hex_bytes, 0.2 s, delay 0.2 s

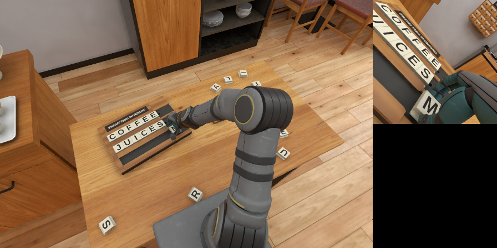R -48 746 467, 0 100 0, -57 0 82, 31, tips 13 17 104, 20 60 105, 6 60 105. Base. Camera 794, 0 84 55, 100 0 0

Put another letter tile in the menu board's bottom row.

8097F6820800800800A417F374C81A80D86780D80186780F800800800
